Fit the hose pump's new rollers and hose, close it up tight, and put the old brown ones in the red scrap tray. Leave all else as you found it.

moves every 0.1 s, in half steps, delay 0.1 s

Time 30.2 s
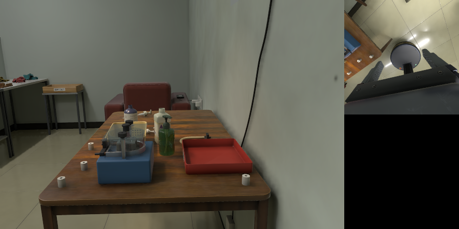C514 R401520374500600500470500405110e331429408

hold
B501503502
B503511507
B506522513
R501500504 B508533519
B511543525
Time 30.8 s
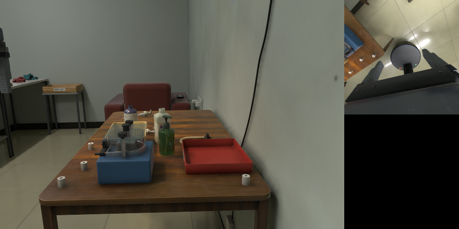C514 R406520382500600500472500404110e334429413

B513551530
R501498503 B514558534
B514561536
B515564538
B516564538
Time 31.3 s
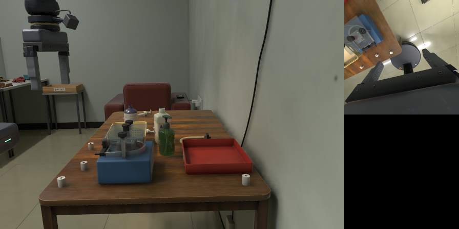C514 R425520422500600500484500401110e350429442

B515563537
B514560536
B513554532
B512547528
B509536522
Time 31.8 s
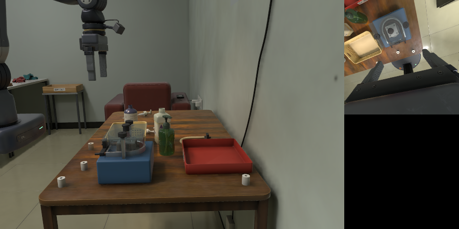C514 R441520468500600500497500400110e363429479

B507527516
B504516509
B503507504
B508506501
B520512500
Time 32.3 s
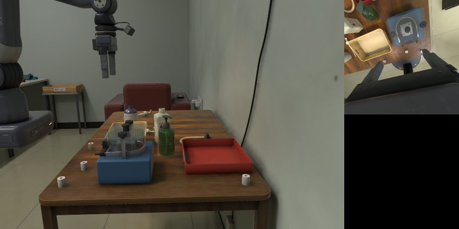C514 R444520483500600500502500400110e367429493

B533521500
B542528500
R503502502 B547532500
B549533500
B547531501
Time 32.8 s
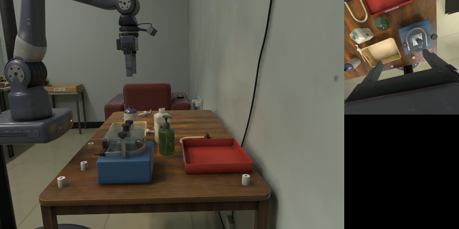C514 R464520496500600500502500400110e385429505

B541527501
B532521500
B521514500
B509506500
hold
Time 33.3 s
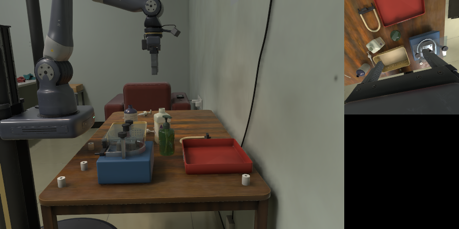C514 R482520509500600500502500400110e404429518

hold
hold
hold
hold
hold
E498500
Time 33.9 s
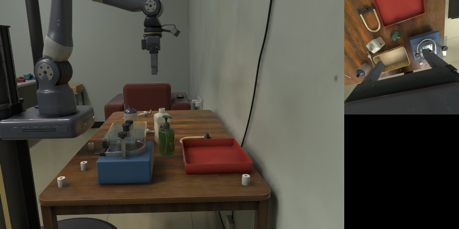C514 R482520508500600500502500400110e405429518

E484500
E458500
E425500
E393500
E370500
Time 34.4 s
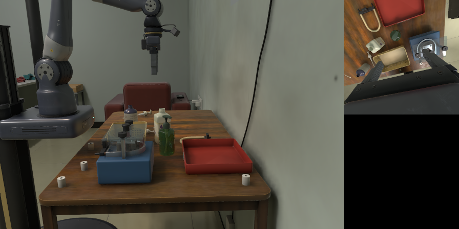C514 R482520508500600500502500400110e405429518

E357500
E357500
E369500
E393500
E426500
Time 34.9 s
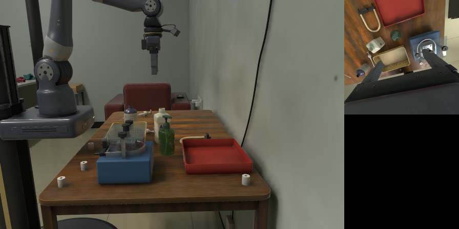C514 R482520508500600500502500400110e405429518

hold
hold
hold
hold
hold
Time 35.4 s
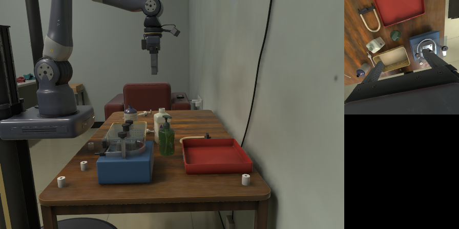C514 R482520508500600500502500400110e405429518

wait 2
R493506495500518500460
R485514490500540500460
R477522483500564500460
R472526479500582500460
R469530478500592500460
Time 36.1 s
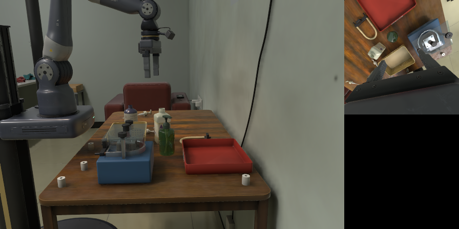C514 R477524505500600500459500409081e403429518

R469532478500592500461
R468532477500594500500
R468532477500594500500
R469532478500594500500
R471532478500592500500
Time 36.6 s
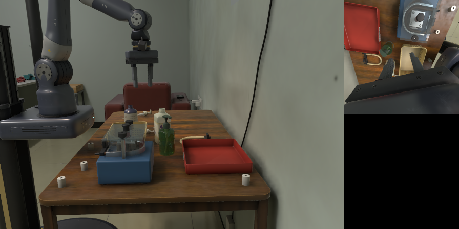C514 R470532500500600500406500465042e402428517

R470532476500592500500
R468532477500594500500
R469534478498594501500
R469534478498592501500
R469536478500592500500
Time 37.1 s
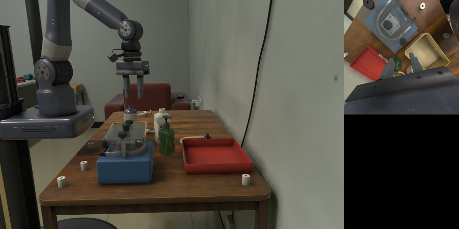C514 R462542494500600500413500549042e402428515

R470536480500588500500
R477532483500570500500
R484524488497548499500
R492514493497526499500
R496504498500508500500
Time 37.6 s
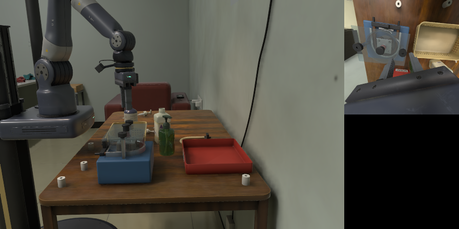C514 R456550489500600500459500591042e404429512

hold
R500500500
R501504502
R506528506
R510554510
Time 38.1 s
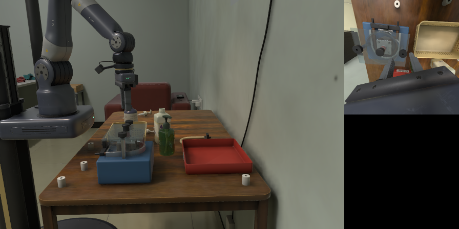C514 R456551489500600500461500592042e404429512

R509564508
R504556502
R500532500
hold
R498500501
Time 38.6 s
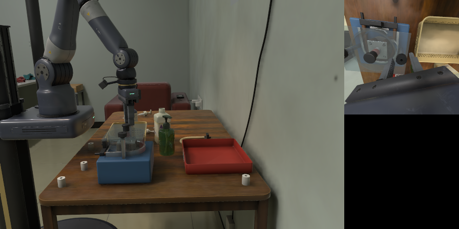C514 R458564491500600500460500592042e416434507

hold
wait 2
R499498498500500500460
R499498498500500500460
R499500498500500500460
R498500501500500500467
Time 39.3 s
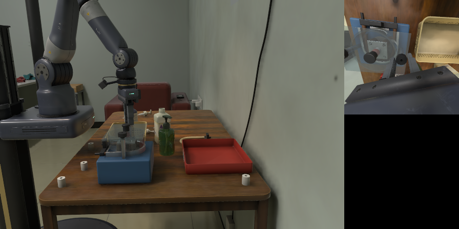C514 R458564491500600500460500592026e416434507

R498500501
hold
R498500501500474500500
R498500501500428500500
R498500501500394500500
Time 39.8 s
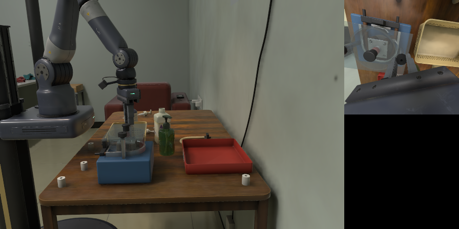C514 R458564491500600500448500585026e416434507

R498500501500382500500
R498500501500380500500
R498500501500380500500
R498500501500382500500
R498500501500384500500
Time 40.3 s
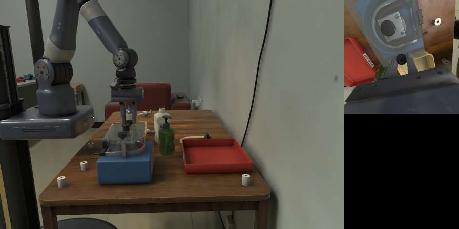C514 R458564491500600500402500481026e416434507

R498500501500384500500
R498500501500382500500
R498500501500382500500
R498500501500382500500
R498500501500382500500
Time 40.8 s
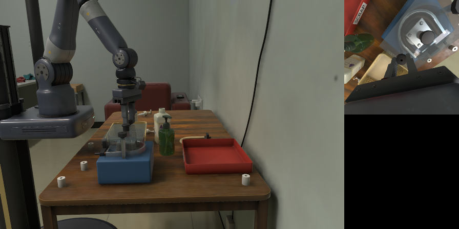C514 R458564491500600500461500408026e416434507

R499500498500380500500
R499500498500382500500
R499500498500382500500
R500500500500380500500
R500500500500380500500
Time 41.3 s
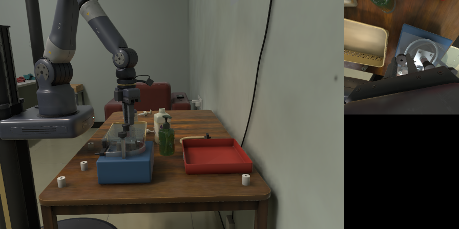C514 R458564490500600500565500424026e416434507

R500500500500380500500
R500500500500382500500
R500500500500382500500
R500500500500380500500
R500500500500382500500
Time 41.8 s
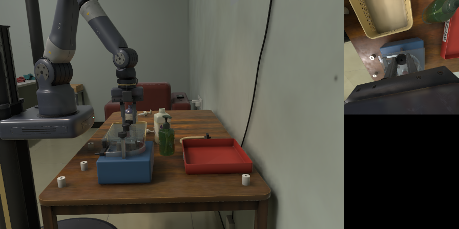C514 R458564490500600500597500523026e416434507

R500500500500380500500
R500500500500408500500
R500500500500454500500
hold
hold
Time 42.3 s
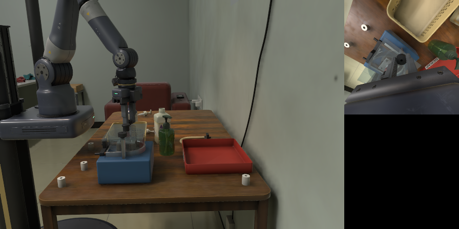C514 R458564490500600500555500584026e416434507

R500500500500500500512
hold
hold
hold
R500500500500508500500
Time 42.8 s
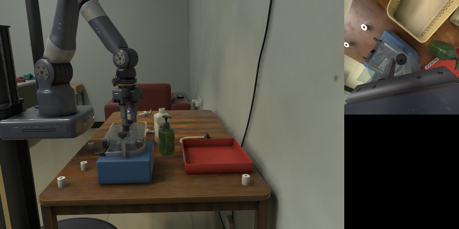C514 R458564491500600500555500584038e416434507

R499500498500546500500
R497500499500588500500
R497498499500610500500
R498498501500614500500
R500500500500616500500
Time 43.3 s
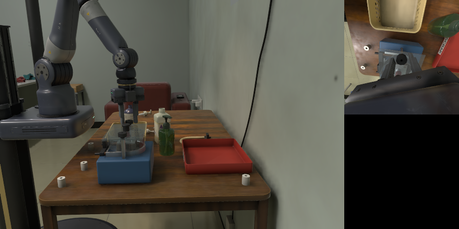C514 R458564490500600500594500533038e416434507

R498500501500612500500
R498500501500612500500
R500498500500612500500
R500498500500614500500
R500500500500612500500
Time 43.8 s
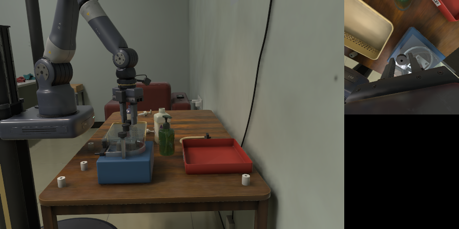C514 R458564491500600500576500435038e416434507

R498500501500614500500
R499500498500614500500
R499498498500614500500
R500500500500614500500
R498500501500614500500
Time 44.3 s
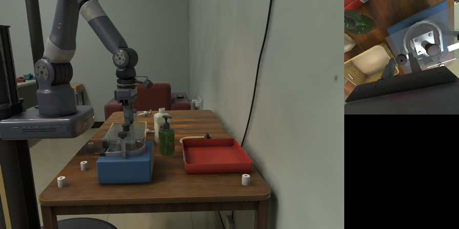C514 R458564490500600500480500402038e416434507

R498500501500614500500
R499498498500614500500
R500498500500612500500
R500500500500612500500
R500500500500614500500
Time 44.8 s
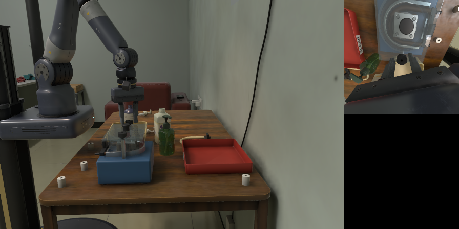C514 R458564491500600500405500469038e416434507

R499500498500614500500
R497500499500614500500
R498500501499616498500
R500498500499614498500
R500498500500614500500
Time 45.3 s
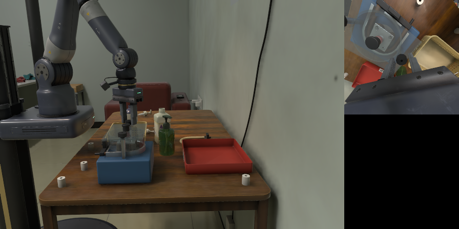C514 R458564491500600500435500576038e416434507

R500500500500606500500
R498500501500566500500
R498500501500524500500
hold
hold
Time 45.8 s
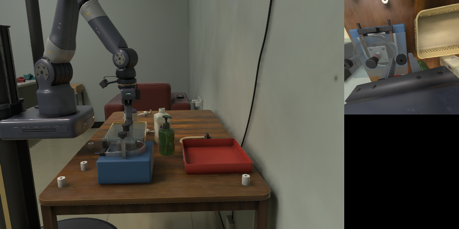C514 R458564491500600500480500598038e416434507

R499498498500500500462
hold
hold
hold
R500500500500492500500
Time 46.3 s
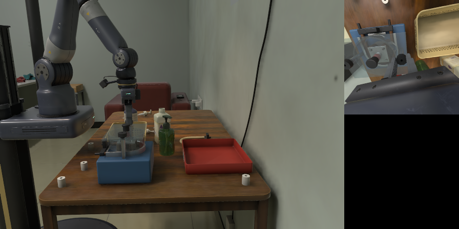C514 R458564491500600500480500598026e416434507

R500500500500452500500
R500500500500410500500
R500498500500392500500
R500498500500388500500
R500498500500386500500
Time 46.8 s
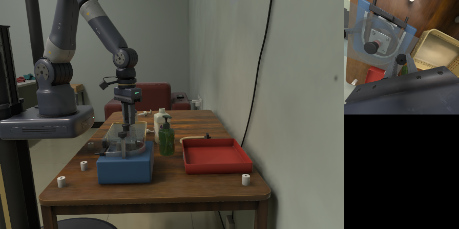C514 R458564491500600500424500565026e416434507

R500498500500386500500
R500498500500386500500
R500498500500386500500
R500498500500386500500
R500498500500384500500
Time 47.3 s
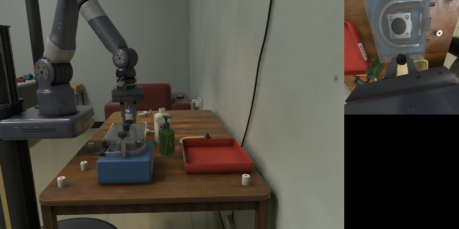C514 R458564491500600500406500466026e416434507

R500498500500386500500
R500496500500388500500
R500496500500386500500
R500496500500386500500
R500496500500386500500
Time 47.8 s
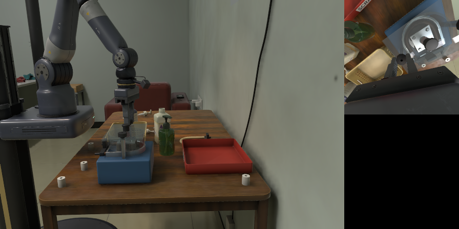C514 R458564491500600500483500401026e416434507

R500496500500386500500
R500496500500388500500
R500496500500386500500
R500496500500384500500
R500496500500386500500
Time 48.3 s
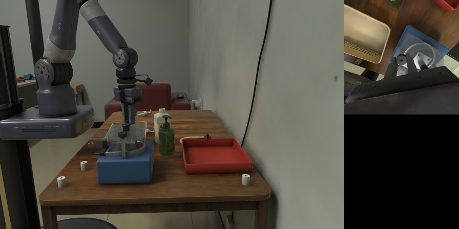C514 R458564491500600500577500437026e416434507

R500494500500386500500
R500494500500384500500
R500494500500384500500
R500494500500386500500
R500494500500388500500
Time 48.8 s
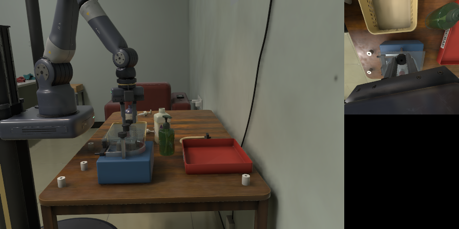C514 R458563491500600500593500537026e416434507

R500494500500394500500
R500494500500432500500
R500494500500476500500
hold
R500494500500500500500
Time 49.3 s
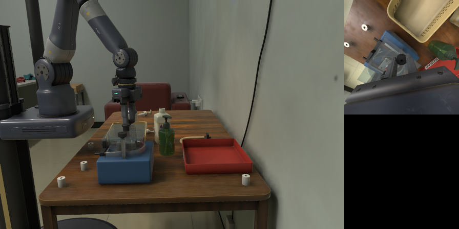C514 R458563491500600500554500584026e416434507

R500494500500500500512
hold
hold
hold
R497500499500508500500
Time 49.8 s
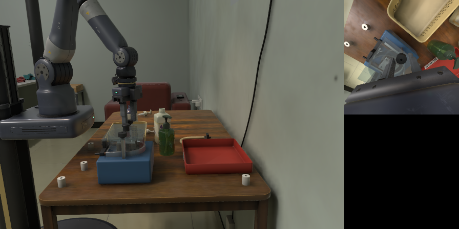C514 R458563491500600500554500584038e415434508

R497500499500548500500
R498500501500590500500
R498500501500610500500
R500500500500612500500
R500500500500614500500
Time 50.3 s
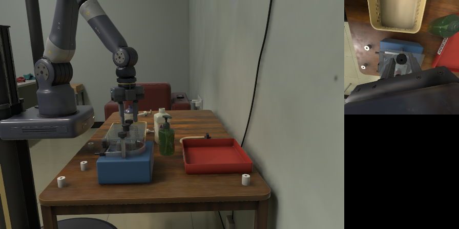C514 R458563491500600500597500524038e415434508

R500500500500614500500
R497500499500612500500
R497500499500616500500
R500500500500614500500
R500500500500612500500
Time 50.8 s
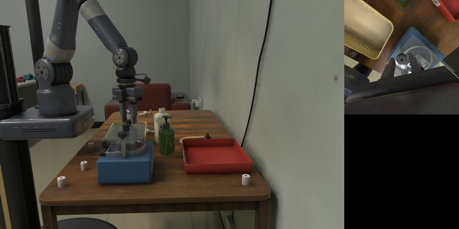C514 R458563491500600500575500434038e415434508

R500500500500614500500
R500500500500614500500
R500500500500612500500
R497500499500614500500
R497500499500612500500
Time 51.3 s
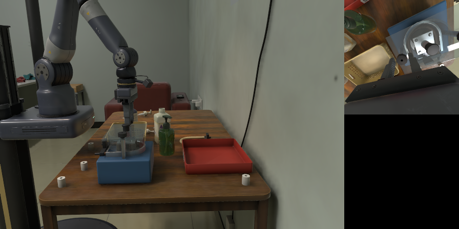C514 R458563491500600500480500402038e416434508

R500498500500616500500
R500500500500614500500
R500500500500612500500
R499500498500614500500
R500500500499614498500
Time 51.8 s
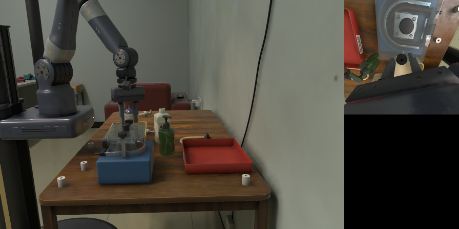C514 R458563491499600500405500469038e416434507

R498500501499614498500
R498500501500614500500
R499500498500616500500
R499500498500614500500
R498500501500614500500
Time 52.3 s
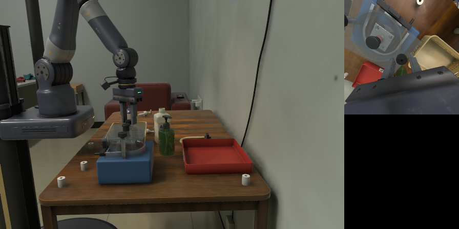C514 R458564490500600500427500568038e416434507

R498500501500606500500
R500500500500568500500
hold
hold
hold
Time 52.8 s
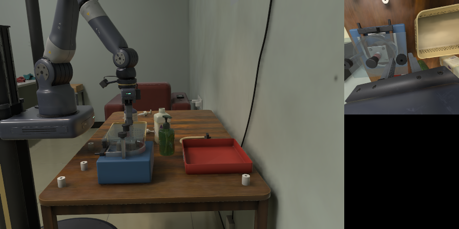C514 R458564491500600500479500598038e416434507

R498498501500500500462
hold
hold
hold
R500500500
hold
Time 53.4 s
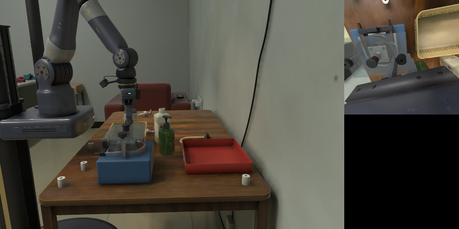C514 R458563491500600500479500598026e416434507

R500500500500474500500
R500500500500430500500
R500498500500398500500
R500498500500388500500
R500498500500388500500
